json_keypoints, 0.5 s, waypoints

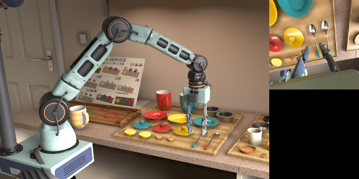R 433 -389 859, -1 1 -100, 4 -100 -1, 43. Base. Camera -829 -866 1411, 82 50 -27, 50 -86 -6
{"arm": {"points": [434.0, -389.9, 978.6, 432.1, -357.4, 858.9, 434.4, -420.6, 858.4]}, "base": [0.0, 0.0, 0.000]}

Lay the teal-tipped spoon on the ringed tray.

{"arm": {"points": [431.0, -392.3, 975.1, 429.7, -372.0, 855.2, 431.1, -411.2, 854.9]}, "base": [0.5, -0.6, 0.001]}
